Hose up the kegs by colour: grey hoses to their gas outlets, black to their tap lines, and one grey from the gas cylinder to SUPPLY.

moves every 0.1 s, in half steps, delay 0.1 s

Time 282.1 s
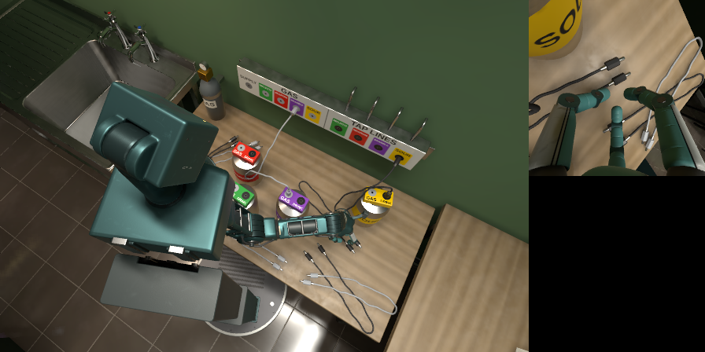C565 R570804322528591471466482408025t500479652i518510653m482510652e482741317

hold
hold
hold
hold
hold
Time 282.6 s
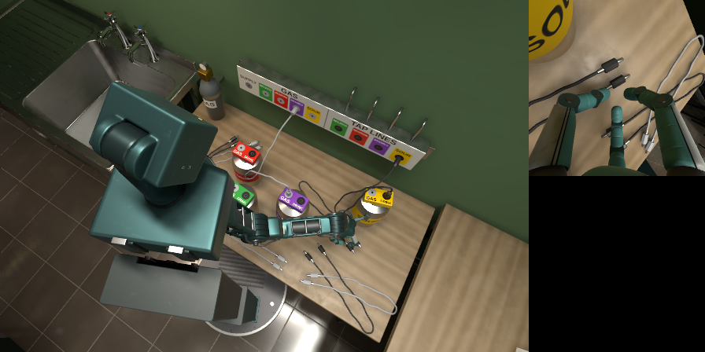C565 R571806322527591470466480408025t500479652i518510653m482510652e484741317

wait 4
R509514494500502500500
R516526490
R520530490500502500500
R519528492500502500500
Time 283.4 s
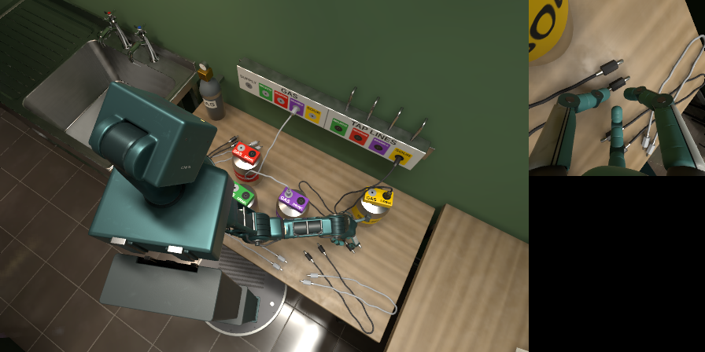C565 R573809320527591469465480409025t500479652i518510653m482510652e487739317

R511528496
R504528499
R498528500
R500524500
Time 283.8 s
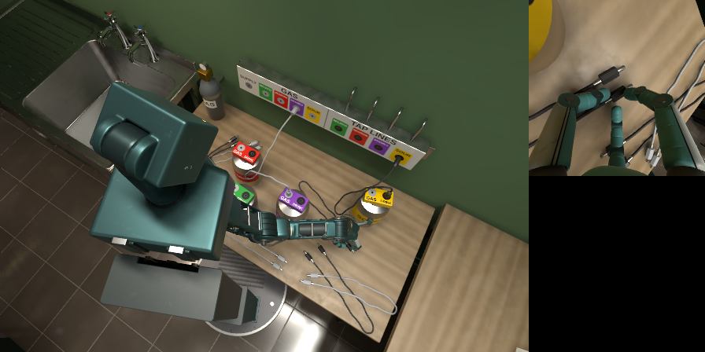C565 R575815320526591469464479409025t500479652i518510653m482510652e491738317

R499518496
R498516492
R500514492
R502508491i496497499
